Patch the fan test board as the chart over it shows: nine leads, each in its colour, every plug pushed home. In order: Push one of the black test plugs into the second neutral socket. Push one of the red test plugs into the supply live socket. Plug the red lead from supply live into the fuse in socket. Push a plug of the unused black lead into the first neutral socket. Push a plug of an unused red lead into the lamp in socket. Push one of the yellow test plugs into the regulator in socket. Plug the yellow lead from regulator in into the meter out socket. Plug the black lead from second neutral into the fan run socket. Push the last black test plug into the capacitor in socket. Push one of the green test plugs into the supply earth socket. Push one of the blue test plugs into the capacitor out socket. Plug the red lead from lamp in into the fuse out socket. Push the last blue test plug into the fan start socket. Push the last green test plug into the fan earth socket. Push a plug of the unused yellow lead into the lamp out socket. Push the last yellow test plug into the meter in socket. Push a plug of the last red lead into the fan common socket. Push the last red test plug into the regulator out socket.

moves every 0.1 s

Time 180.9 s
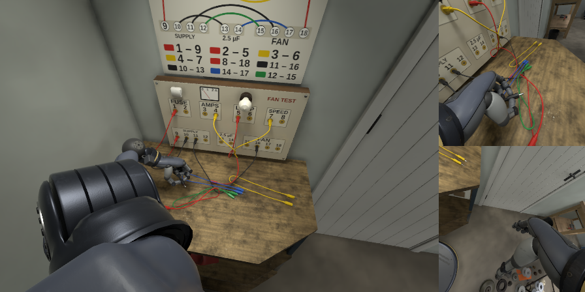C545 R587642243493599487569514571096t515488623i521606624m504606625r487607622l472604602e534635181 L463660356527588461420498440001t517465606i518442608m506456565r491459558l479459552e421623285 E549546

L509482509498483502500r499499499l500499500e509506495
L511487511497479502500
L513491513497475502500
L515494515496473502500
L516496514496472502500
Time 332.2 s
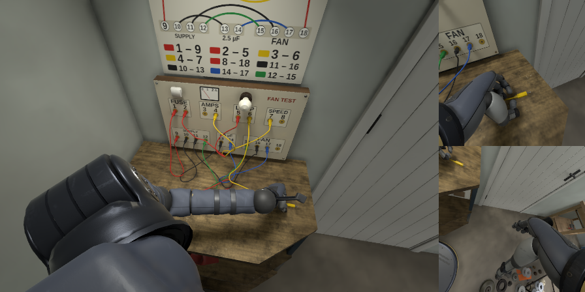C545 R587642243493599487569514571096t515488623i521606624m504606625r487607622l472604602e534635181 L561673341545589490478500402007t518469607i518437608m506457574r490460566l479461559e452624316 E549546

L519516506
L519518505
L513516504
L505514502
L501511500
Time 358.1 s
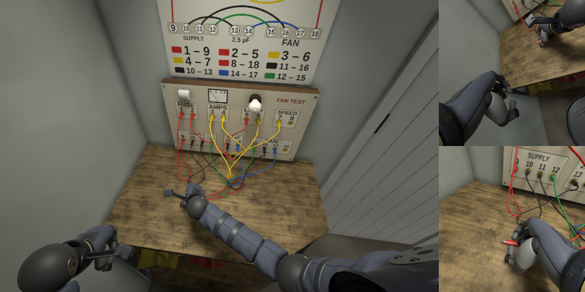C545 R461683352454588510521500598006t518532606i518563608m506544574r490540566l478539560e542633274 L427642289499599485520486403007t517469606i518437608m506457574r490459566l478461559e439635207 E482546

hold
hold
R500501500500492500500t500503500i501496500
R501500500500486500500t500504500i501495500
R502500501500489500500t500504500
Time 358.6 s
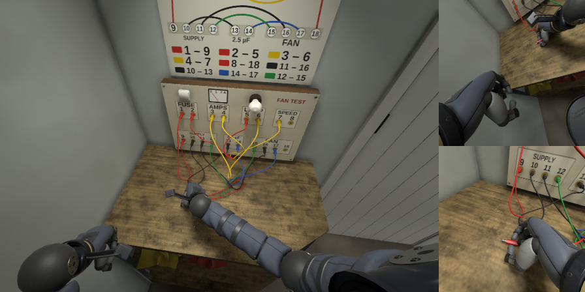C545 R461683352453588506511500599003t518534606i518560608m506543574r490540566l478539560e545632276 L427642289499599485520486403007t517469606i518437608m506457574r490459566l478461559e440635207 E482546

R501501501t499500500i500499500
Rt499501498i500497498m500500499r500500499l501500499
Rt500505497i501494497m500500497r500500497l501500497
Rt500507496i501492496
R500499500t501506497i501495497m500500497r500500497l501500497
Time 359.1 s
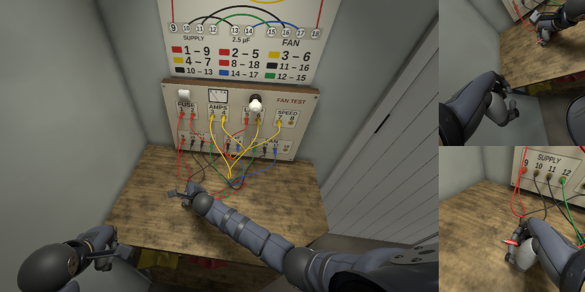C545 R461683352453588504507500600001t518534605i519558607m506544572r490540564l479539558e547632277 L427642289499599485520486403007t517469606i518437608m506457574r490459566l478461559e440635207 E482546

R500492500t500504499i500496499m500500497r500500497l501500497
R500484500t500503499i500497499m500500497
R500480500m500500497r500500497l500500498
R500482500m500500497r500500497l500501498
R500488501m500500497r500501498
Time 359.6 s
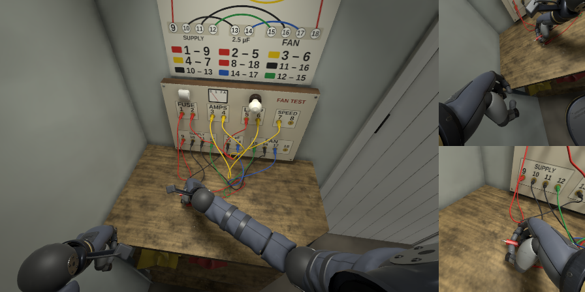C545 R461676352453588504507500600002t518534606i518558608m507544567r490540560l479539554e548632278 L427642289499599485520486403007t517469606i518437608m506457574r490459566l478461559e439635207 E482546

R500494501
R500498500m500501498r500501499l500501499
hold
hold
Rr499501499
hold
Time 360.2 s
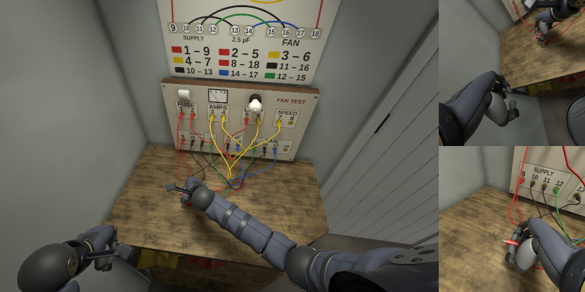C545 R461674352453588504507500600002t518534606i518558608m507545564r490541558l479541552e548632278 L427642289499599485520486403007t517469606i518437608m506457574r490459566l478461559e439635207 E482546

R511493499498504501500e513498506
R531480497495513501500e528497506
R547471496493520502500i501496498r500501500e531499497
R552470494493523503500t501505498m500500499r500501499l500501499e525502487
R552473495493523503500i501495497
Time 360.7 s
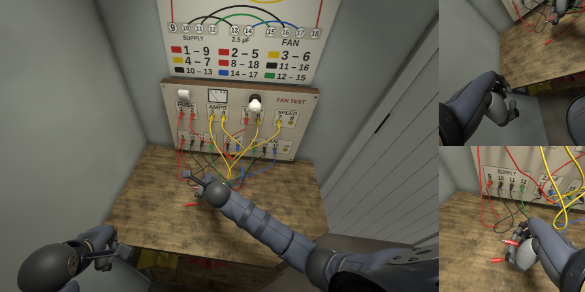C545 R480662350451587509536510593002t518535606i519558608m507545564r490542557l478541552e559631276 L427642289499599485520486403007t517469606i518437608m506457574r490459566l478461559e439635207 E482546

R553477495492523503500t501506498i501494497
R554482496492523503500t500507497i501493496r500501499
R556486496493523504500t501508497i502492496e518500483
R557491496494523504500e520499482
R559496496494523505500t501508496e520499480
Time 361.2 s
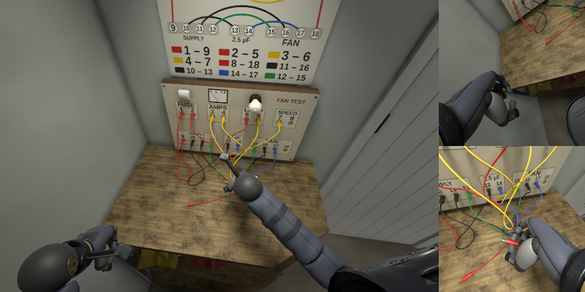C545 R510654348451585519568524569001t518535606i520558608m507545563r490543556l478542551e569632267 L427642289499599485520486403007t517469606i518437608m506457574r490459566l478461559e439635207 E482546

R559501497494523505500i501492496m500501499
R558504498495522506500
R556504502496522506500
R554504508496523506500t500507497i500493497l500500499e508498490
R550504515496523506500t500506497e503499500
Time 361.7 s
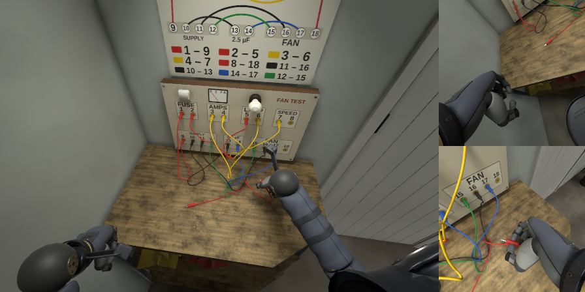C545 R540656350451581533586538533002t518535606i519558608m507546562r490543556l478542551e576631257 L427642289499599485520486403007t517469606i518437608m506457574r490459566l478461559e439635207 E482546

R546504522497522507500t500503499i500496498e498500508
R541503529498522507500m500499501l501500501e494501516
R536502534499521506500r500500501e491500524
R530502537499518505500t500504498e490498530
R525503538500516505500t500505498i501495497e490496533
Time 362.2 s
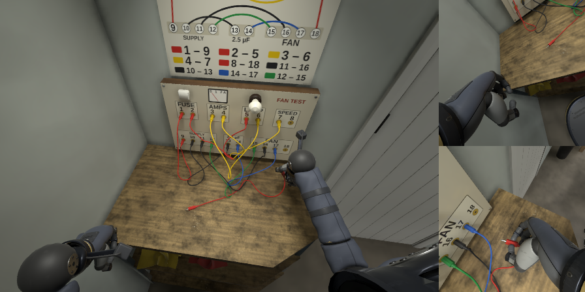C545 R558657365456577546587549502002t518535606i518558608m507545563r490543557l478542552e573631267 L427642289499599485520486403007t517469606i518437608m506457574r490459566l478461559e439635207 E482546

R521504538500513504500t500506497i501494496r500500499
R517504536500511503500t500507497i501493496l500500499
R513505531500507502500t501508496i502492496m500500499
R508505526t501509496
R504504518500501500500
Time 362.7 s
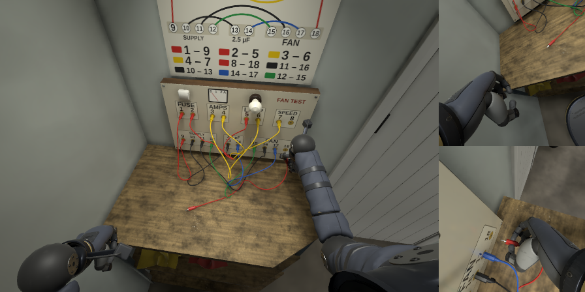C545 R567660384460575553584554488001t518535606i519557608m507545563r490543556l478542551e569627282 L427642289499599485520486403007t517469606i518437608m506457574r490459566l478461559e439635207 E482546

R501502510
Rt500507497i500493496
Rt500504498i500495498
Rt500503498i500496498m500500501
Rr500500501l500500501
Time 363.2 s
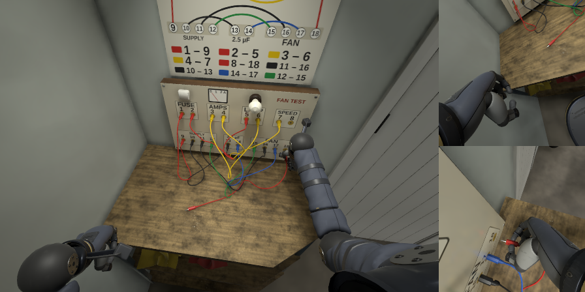C545 R567660386460575553584553487002t517535606i518558608m507545563r490543556l478542551e569626284 L427642289499599485520486403007t517469606i518437608m506457574r490459566l478461559e439635207 E482546

hold
R500500502499501500500t501506498i501494497
R502499506498504500500
R502498508498504500500t501507497r500500499
R501500506i501493496l501500499
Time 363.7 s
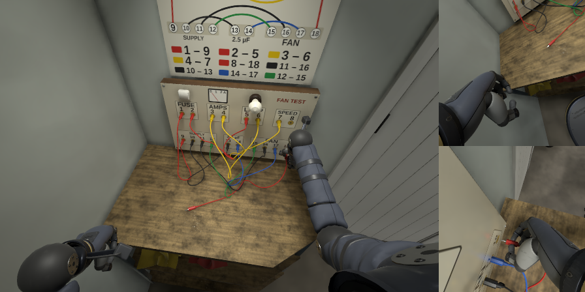C545 R568660388462576553583553483001t517535606i518558608m507545563r490543557l478542552e568625287 L427642289499599485520486403007t517469606i518437608m506457574r490459566l478461559e439635207 E482546

R501500504m500500499
R501500503
R501498503
R500498502
R500498502
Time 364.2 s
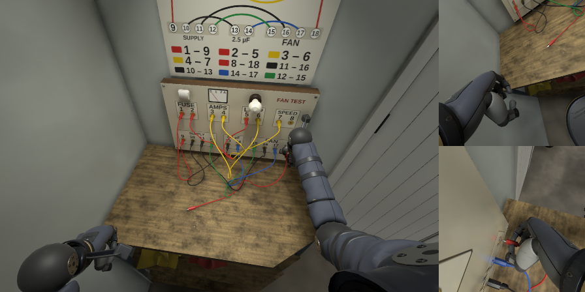C545 R568660390462576553583553483001t518535606i518557608m507545562r490543556l478542551e567624289 L427642289499599485520486403007t517469606i518437608m506457574r490459566l478461559e439635207 E482546

R500498502
R501498503501501500500
R501499503502501500500
R500500504502501500500
Rt501508496i502491495
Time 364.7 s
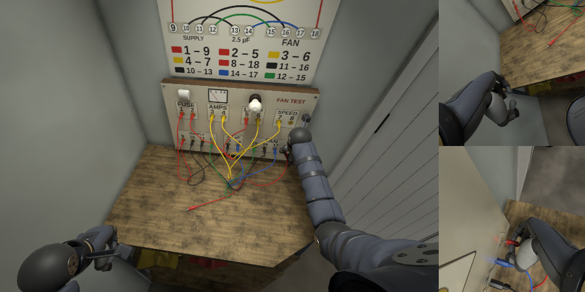C545 R569659391463575555583553483001t517535606i518558608m507545562r490543556l478542551e567624290 L427642289499599485520486403007t517469606i518437608m506457574r490459566l478461559e439635208 E482546

R500499503501501500500t501510496i502490495
Rt502511495i502489494
Rt502513494i502488493
Rt503514493i503487492
hold
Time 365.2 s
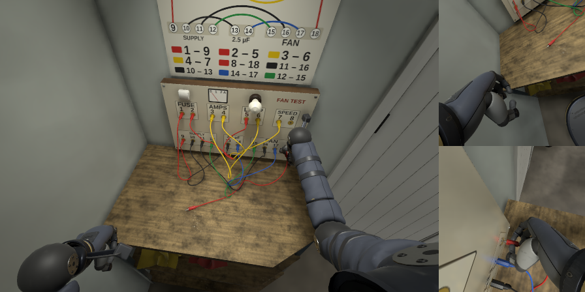C545 R569659392464575556583553482000t516536606i518557608m507545562r490543556l478542551e567624290 L427642289499599485520486403007t517469606i518437608m506457574r490459566l478461559e439635207 E482546

R500500504501500499500t504520488i504481488m500500501
R501500507502501499500t504522485i505479485
R501500509503502500500t504523485i505478485
R501500510504502500500i505478484m500501500
R502499512504502499500
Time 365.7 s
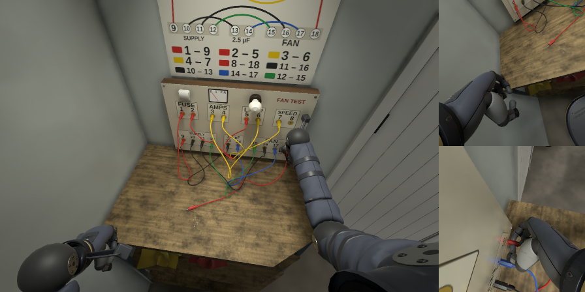C545 R569659394466573559583553482000t515536606i518557608m507545563r490543556l478542551e566624291 L427642289499599486520486403007t517469606i518437608m506457574r490459566l478461559e440635208 E482546

R503499514504502499500
R503499515504502499500
R503499514
hold
hold
R502499513
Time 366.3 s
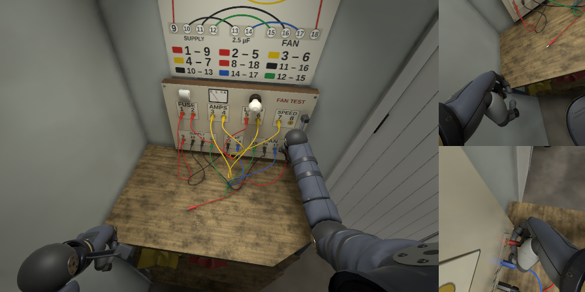C545 R569659396468571562583553482000t512537605i518557608m507545563r490543556l478542551e565624292 L427642289499599486520486403007t517469606i518437608m506457574r490459566l478461559e440635209 E482546

R502499512
hold
R502500509t509520488i505480486m500499500l500500501
R501500504t507510495i502489493m500499504r500498504l500500503
R500500498t506499501i500501499m500500507r500496506l501498507e505502495
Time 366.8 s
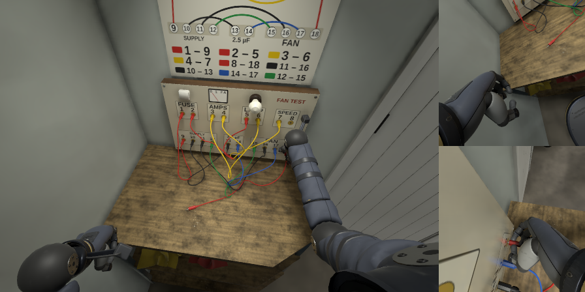C545 R569659395468571563583553482000t513536605i518558608m507544565r490542558l478542553e565625290 L427642289499599485520486403007t517469606i518437608m506457574r490459566l478461559e440635208 E482546

R499501493t505495502i499505500m500498508r500498505l501498504
R498502488t505494502i499505500m500500504r500499504l500499503
R497503482t504495501i500505500m500500502r500500504l500500502
R497503484t502498500i500502500m500500503r500500504
R498501491t500501500i500500501l500500502
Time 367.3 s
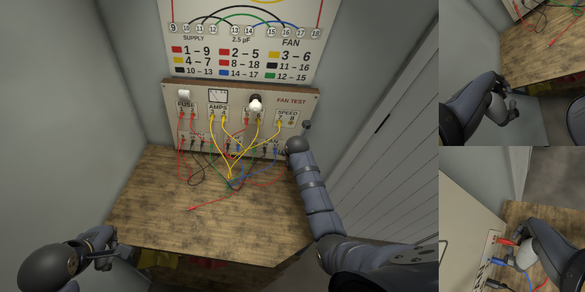C545 R568660388468571563583553483009t519530607i518564607m507544572r490540565l479540558e567628283 L427642289499599485520486403007t517469606i518437608m506457574r490459566l478461559e439635207 E482546

R499501497t499501500m500500503
Ri500499500
Rl500499501
hold
Rm499500500
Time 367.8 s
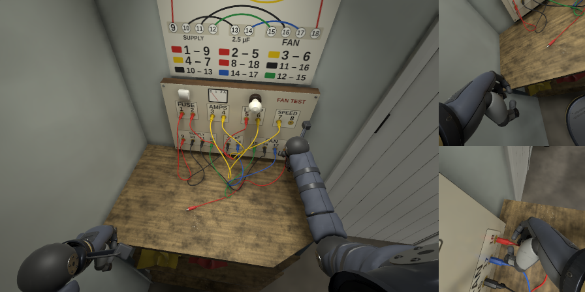C545 R568660387468571563583553483007t518531607i518563608m507544574r490540566l478539559e567628282 L427642289499599485520486403007t517469606i518437608m506457574r490459566l478461559e439635207 E482546

R500499500t499505500i500495500l501500500
R501497501
R501497501t500504500i501495500
Ri501495500
Rt501502500i501495500
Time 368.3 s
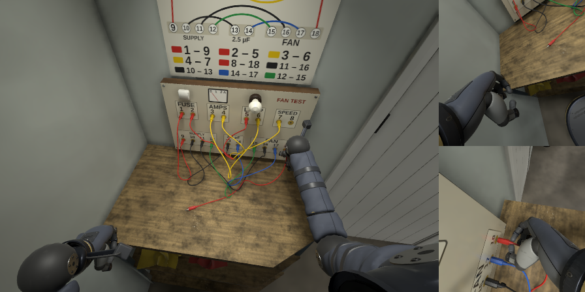C545 R568659387468571563583553483000t517535607i519556608m506544574r490540566l479539559e567628283 L427642289499599485520486403007t517469606i518437608m506457574r490459566l478461559e439635207 E482546

Rt500497500i500495500
R500499501
R500499503t501506496i501493496m500500499r500500499l500500499
R500498505t502514493i503489492m501500497r500500497l500500497
R500498507t502511495i502492494
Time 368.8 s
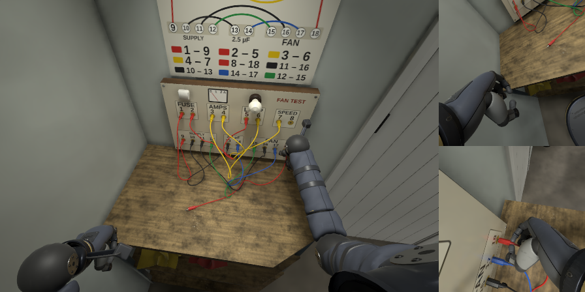C545 R568659388468571563583553482000t517535606i519554608m506544572r490540564l479539558e566627283 L427642289499599485520486403007t517469606i518437608m506457574r490459566l478461559e439635207 E482546

R501498509t502512494i502490493m500500497r500500497
R501497512t503513493i503488493m500500497r500500497l501501498
R502496515t503514492i502486491m500500497l501501498
R501495517t504516491i503485490m500500497r500500497l501501498
R501495517t505517490i504483489m500500497r500500497l500500498
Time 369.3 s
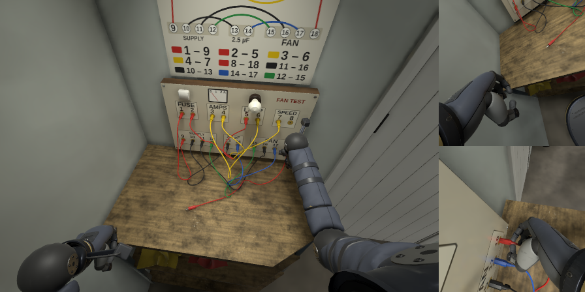C545 R568660391468572562583553481000t515537605i519554607m506544568r490540560l479540554e566626287 L427642289499599486520486403007t517469606i518437608m506457574r490459566l478461559e439635208 E482546

R501494516t505518490m500500497l500500498 L500501502
Rt505517490m500500497r500501498l500500498
Rm500500497l500501498
hold
Rm500501498r499501499
L500501503
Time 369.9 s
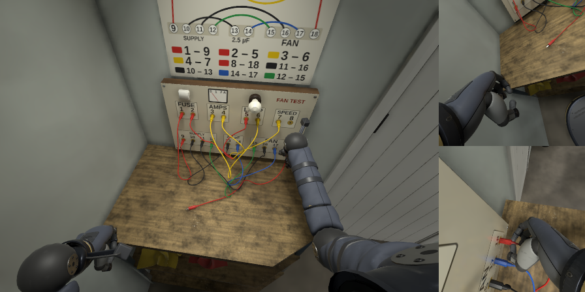C545 R568660391469572562583553481000t515538605i519554607m507545563r490541557l479541552e565626288 L427642289499599486520486403007t517469606i518437608m506457574r490459566l478461559e439635209 E482546

R501494516
R502494517r500501499l500501499
R502494518
hold
R502494518
hold
R502493518
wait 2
L501501504
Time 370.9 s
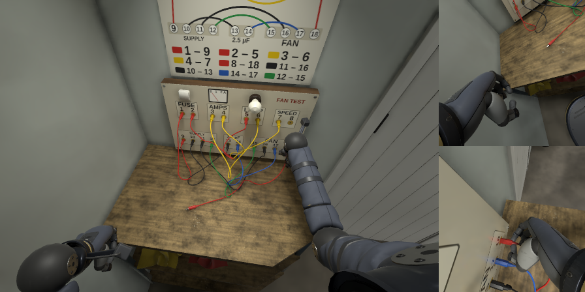C545 R568660392469572562583553481000t513538604i519555607m507545563r490542556l478542551e565626288 L427642289499599486520486403007t517469606i518437608m506457574r490459566l478461559e439635209 E482546

R502494517
R502494516
R502494516
hold
R502494516501499500500
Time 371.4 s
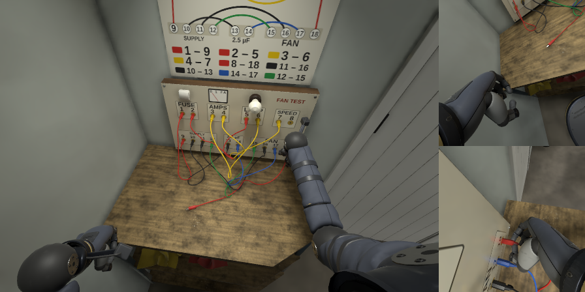C545 R568660393468571562583553481000t511538603i519555608m507545563r490542556l478542551e565626289 L427642289499599486520486403007t517469606i518437608m506457574r490459566l478461559e440635209 E482546

hold
hold
R501497508t509514494i504483490m500500501r500501500l500499501
R500500502t507506498i502492495m500499505r500499502l501498502
R500500500t505497502i500503499m500499509r500499505l501499505
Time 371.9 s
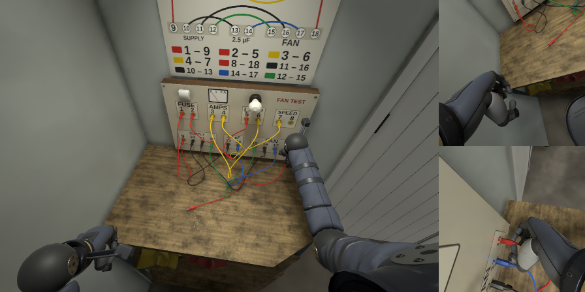C545 R568660391468571563583553482000t513538604i519555608m507545564r490542557l478541551e565626286 L427642289499599486520486403007t517469606i518437608m506457574r490459566l478461559e439635208 E482546

R499500498t505493503i499507500m500501508r500498509l500498505
R499499496t505493503i498508500m500500506l500499504
R500500494t505494502m499500505
R500501494t502498500i500502500r500500502l500500502e505501495
Rt500501500m499500504
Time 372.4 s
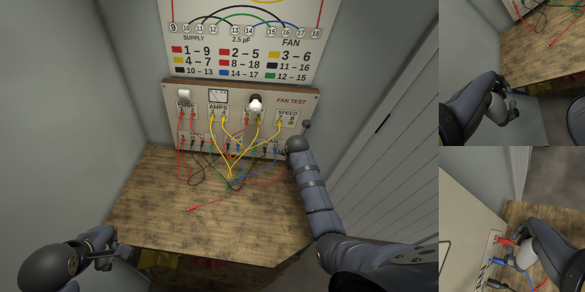C545 R568660388468571563583553482009t519530607i518564608m506544574r490540566l478539558e566627284 L427642289499599485520486403007t517469606i518437608m506457574r490459566l478461559e439635207 E482546

Ri500499500l500500502
Rt499501500m500500502
Rl501500501
Rm501500500
Rt499503500i500496500m500500499
R501498500t500504500i501495500
R501497500t500504500i501495500m500500499
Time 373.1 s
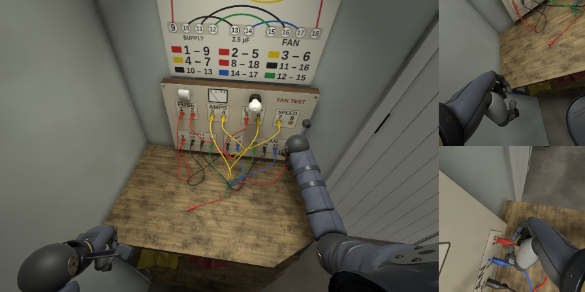C545 R568659388468571563583553482003t517534607i518560608m506543575r490540566l479539559e567627284 L427642289499599485520486403007t517469606i518437608m506457574r490459566l478461559e439635207 E482546

Ri501495500
Rt500502500i500495500
Rt500497500i500495500
R500500501i500495499
R501500502t501501498i501497498
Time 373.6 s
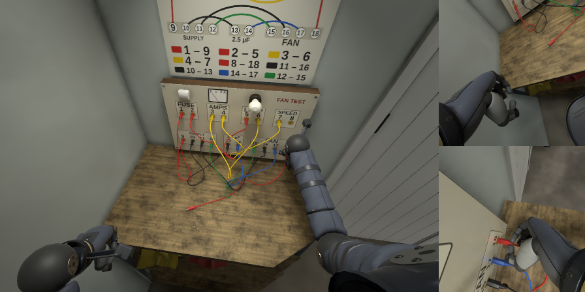C545 R568659388468571563583553482001t517533607i519554608m506543575r490540566l479539559e567627284 L427642289499599485520486403007t517469606i518437608m506457574r490459566l478461559e439635207 E482546

R501499504t501510495i502492495m500500497r500500498l500500498
R501498507t502517491i503487491r500500497
R501498510t502519489i503483488m500500497l500500497
R502498513m500500497r500500497
R502497515t503519488i504483488m500500497r500500497l501501498
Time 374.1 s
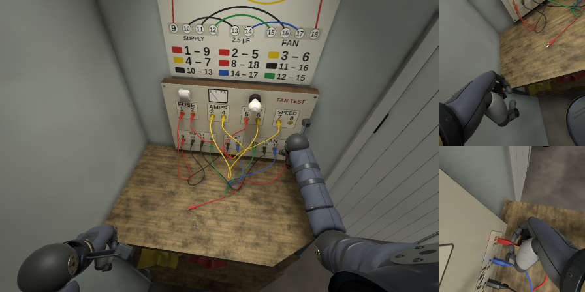C545 R568659390468572562583553482000t517534606i519554608m506543570r490540563l479540556e567627287 L427642289499599486520486403007t517469606i518437608m506457574r490459566l478461559e440635209 E482546

R502497519m500500497r500500497l501501498 L500501503
R502497522m500500497r500500497l501501498
R502495522
R503493522t504518489i503484492m500500497r500501497l500500498
hold
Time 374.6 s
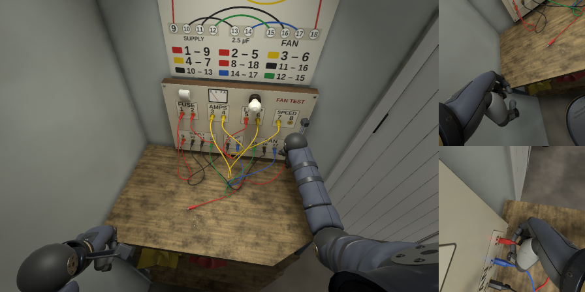C545 R568660392468572562583553481000t514538604i519554606m507544566r491541559l479541553e566626288 L427642289499599486520486403007t517469606i518437608m506457574r490459566l478461559e440635209 E482546

R503494520i504484490m500500497l500500498
Rt506515492m500501498r499501498l500501498
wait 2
R504493518m500501499r500502499
hold
R504492519 L501501504
R504492520
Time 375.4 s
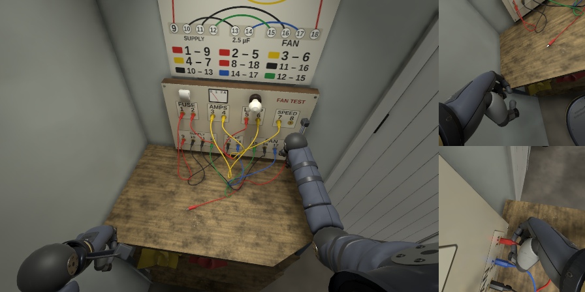C545 R569661392469572562583553481000t513538604i519554605m507545563r490543556l478542551e566626288 L427642289499599486520486403007t517469606i518437608m506457574r490459566l478461559e440635209 E482546

hold
hold
hold
R502496508501499500500t509514494l499500500
R500498500500500500500t508509497i503489494m500499503r500499502l500499501
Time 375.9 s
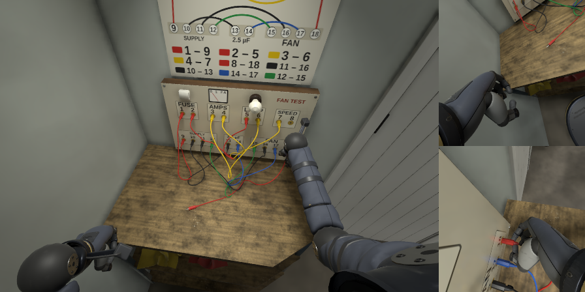C545 R568661392468571563583553481000t511539603i519554607m507545563r490543556l478542551e566626288 L427642289499599486520486403007t517469606i518437608m506457574r490459566l478461559e440635208 E482546

R500495490t506500501i500500498m500498507r500499504l501498506
R501489479t505493503i499508501m500499506r500497508l501498505
R501484465t504493502i499509500m500500509r500499505l501499507e510508474
R500482456t503493501i499509501e511509467
R498484454t501497501i499503501m500499504r500500502e508509464
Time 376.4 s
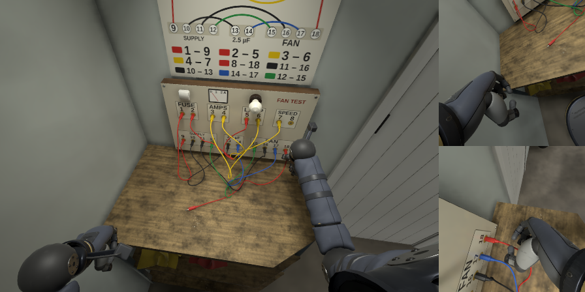C545 R568654376468571563583553481008t518531606i518563607m507544574r490541563l479539559e569630276 L427642289499599485520486403007t517469606i518437608m506457574r490459566l478461559e439635208 E482546

R495487456499498500500m499500501e507508464
R483492463499489497500t499501500i500499500r500500502e509505468
R470496471499478494500r500500502e513501474
R463498475499473493500e515499479
R463498476500472493500r500499501e516497483
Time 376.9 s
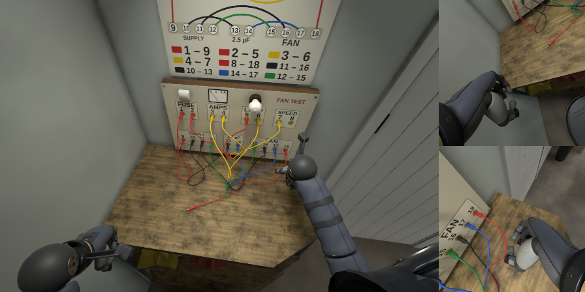C545 R555651358457575550589545508007t517531606i518563608m506544574r490541566l479539559e574631261 L427642289499599485520486403007t517469606i518437608m506457574r490459566l478461559e439635207 E482546

R463498476501472493500e516496485
R463498477501472493500e516495488
R462499479501472493500e515495493
R461500481502472493500e513495497
R460502484503472494500e511495501
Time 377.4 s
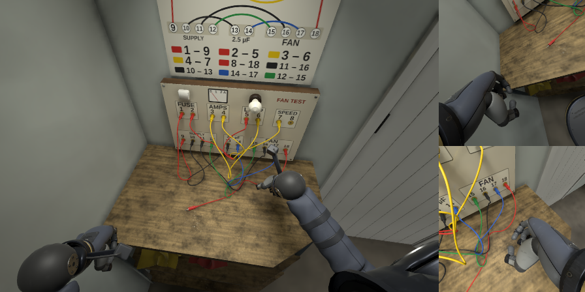C545 R534651346448581527578533553007t517532606i518563608m506544574r490540566l479539559e582629256 L427642289499599485520486403007t517469606i518437608m506457574r490459566l478461559e439635207 E482546

R460503486503472494500e509495505
R459504489504472495500e507496509
R458505492505472495500e504497513
R457507495506472496500e501498516
R457508497506472496500e498499518
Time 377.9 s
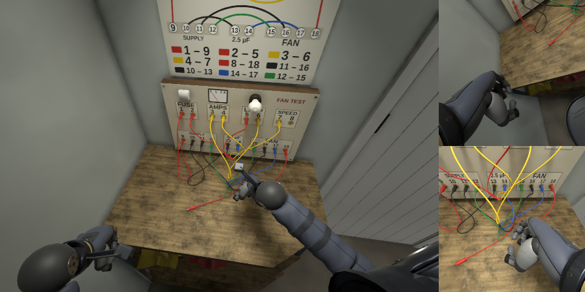C545 R513654341447585508548521585007t517532606i518563608m506544574r490540566l479539559e584627261 L427642289499599485520486403007t517469606i518437608m506457574r490459566l478461559e439635207 E482546

R457510498506473497500e496499520
R457511498507473498500e495498521
R459514498507473498500
R460516499507473499500
R462518500507474499500
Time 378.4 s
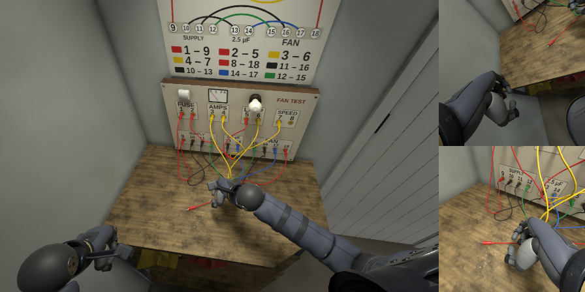C545 R491661339452587493501508600007t517532606i518563608m506544574r490540566l479539559e581626272 L427642289499599485520486403007t517469606i518437608m506457574r490459566l478461559e439635207 E482546

R465521501506476500500
R472525501505481500500
R480526501504487501500
R489518500502493501500
R496509500501497500500
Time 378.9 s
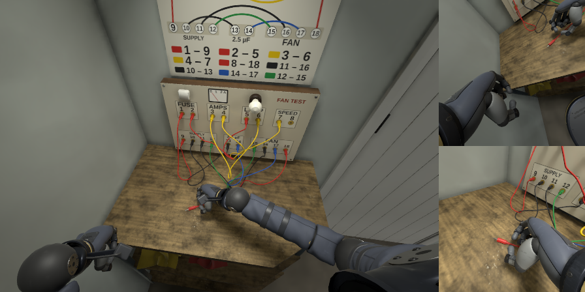C545 R478673339456588486470500595007t517532606i518563608m506544574r490540566l479539559e576626280 L427642289499599485520486403007t517469606i518437608m506457574r490459566l478461559e439635207 E482546

hold
hold
hold
R489508502499499501500
R480517503
R482519503500499500500
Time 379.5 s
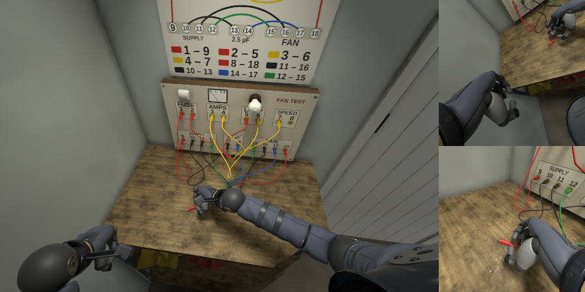C545 R474677340455588485468500595007t517532606i518563608m506544574r490540566l479539559e571627281 L427642289499599485520486403007t517469606i518437608m506457574r490459566l478461559e439635207 E482546

R489517502500499500500
R496514501
R500512500
hold
R500503499
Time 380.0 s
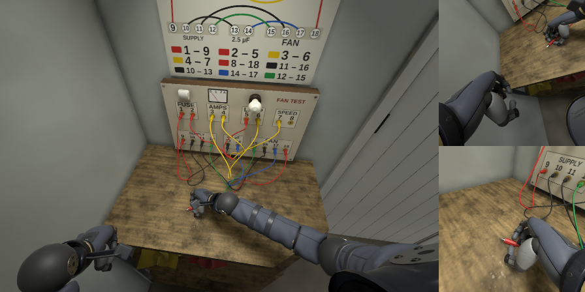C545 R471683340455588484467500595006t518532606i518563607m506544574r490540566l479539559e567628282 L427642289499599485520486403007t517469606i518437608m506457574r490459566l478461559e439635207 E482546

hold
hold
R500501499t500503501i500496501
R500500499t500504501
Ri501495500
